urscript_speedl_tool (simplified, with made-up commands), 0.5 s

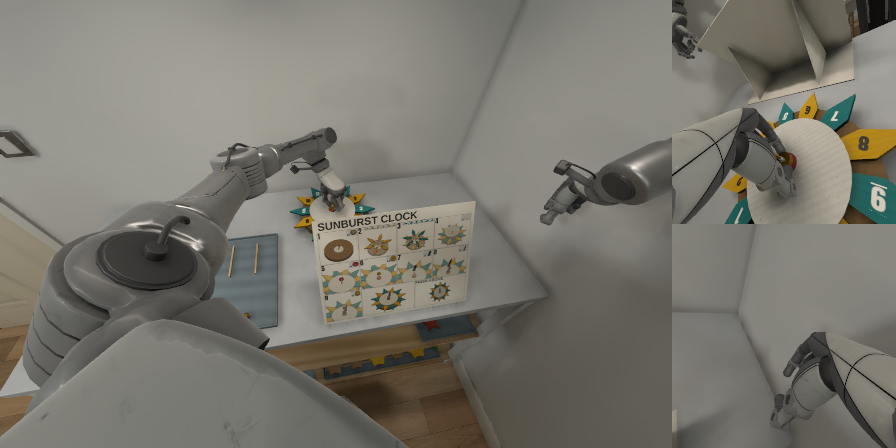R 512 437 422, -11 99 9, 66 0 75, 17, tips 16 28 122, 18 74 124, 7 47 80, -11 44 72. L -14 650 661, 0 100 -1, -77 1 64, 8, tips 17 -34 122, 18 -69 123, 7 -49 68, -11 -47 60. Base. Head 35 48. Camera 1548, 0 75 66, 100 0 0

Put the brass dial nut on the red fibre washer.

right: speedl(in_tool([-0.001, 0.001, 0.000, 0.00, 0.00, 0.00]), a=5)
right: rq_move(214)
right: set_thumb([0.000, 0.000, 0.000])
right: set_index([0.000, 0.000, 0.000])
right: set_middle([0.000, 0.000, 0.000])
right: set_ring([0.000, 0.000, 0.000])
left: speedl(in_tool([-0.001, 0.005, -0.006, 0.00, -0.01, -0.71]), a=5)
left: rq_move(227)
left: set_thumb([0.000, 0.017, 0.004])
left: set_index([-0.002, -0.016, 0.006])
left: set_middle([0.000, 0.000, 0.000])
left: set_ring([0.000, 0.000, 0.000])
set_base([0.000, 0.000, 0.000])
set_head([0.00, 0.00])
